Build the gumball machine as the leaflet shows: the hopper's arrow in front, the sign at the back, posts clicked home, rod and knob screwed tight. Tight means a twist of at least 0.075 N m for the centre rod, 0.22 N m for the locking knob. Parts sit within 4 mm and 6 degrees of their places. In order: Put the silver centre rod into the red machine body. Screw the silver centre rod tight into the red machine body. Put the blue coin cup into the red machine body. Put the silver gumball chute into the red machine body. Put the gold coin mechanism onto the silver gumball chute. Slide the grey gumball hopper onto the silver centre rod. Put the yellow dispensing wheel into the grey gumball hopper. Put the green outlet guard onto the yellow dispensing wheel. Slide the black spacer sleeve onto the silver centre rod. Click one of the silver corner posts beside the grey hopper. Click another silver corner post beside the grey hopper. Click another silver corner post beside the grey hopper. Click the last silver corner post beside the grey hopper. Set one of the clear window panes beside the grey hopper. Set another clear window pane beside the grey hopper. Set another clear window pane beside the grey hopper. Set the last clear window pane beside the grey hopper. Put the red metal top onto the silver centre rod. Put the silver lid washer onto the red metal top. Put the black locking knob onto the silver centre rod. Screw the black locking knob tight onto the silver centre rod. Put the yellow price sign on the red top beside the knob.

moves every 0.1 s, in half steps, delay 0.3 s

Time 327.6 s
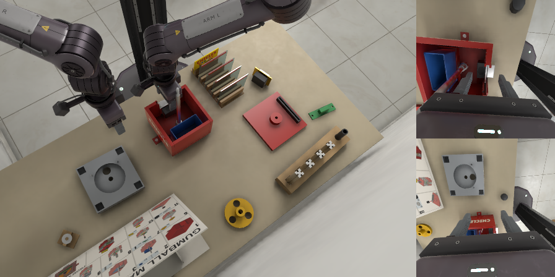C569 R451704335501600500442500582070e385604351 L483725365500600500442500582060e547621372

L506396502e508410513
L516398501e512394525
L532406499e526412537
L559440498e552456544
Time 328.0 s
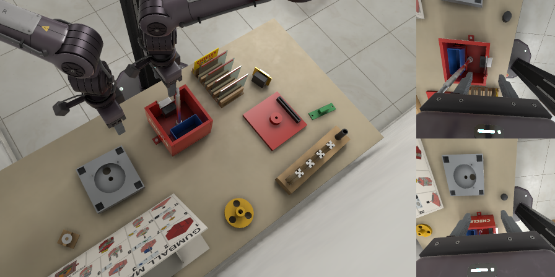C569 R451704335501600500442500582070e385604351 L483702364500600500442500582060e550605374

L584476496500502500500e570488549
L598510498500508500500e570508549
L597532502500516500500
L590540512500526500500
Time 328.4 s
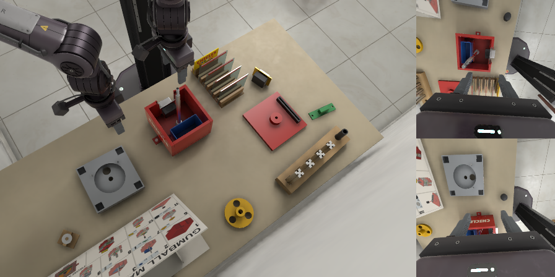C569 R450704335501600500442500582070e385604351 L495688364500600500443500582060e561592384

L583540519500536500500
L574536523499540497500
L568532524499542497500
L565530524500542500500
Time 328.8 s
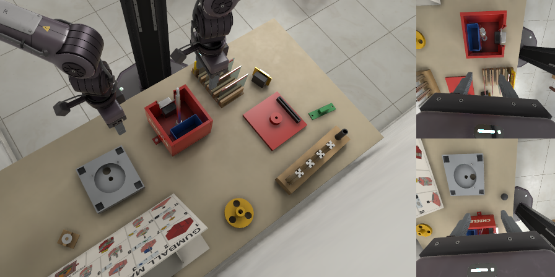C569 R451704335501600500442500582070e385604351 L516697366499600500460500592060e576597396

L563530525500540500500
L559530527498540499500e534536557
L557530531498542499500e531542559
L554528534500542500500e529536565
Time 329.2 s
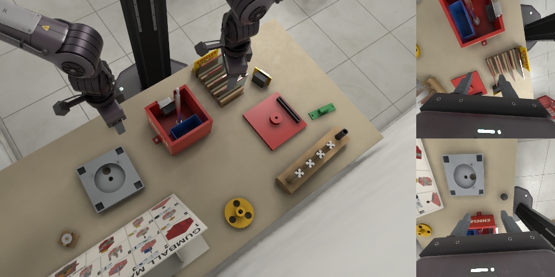C569 R451704335501600500442500582070e385604351 L531704371500600500490500599060e585602409

L553528535500540500500e523536566
L554530538499540497500e519536568
L555530544499542497500e516532578
L554530553500542500500e509528588
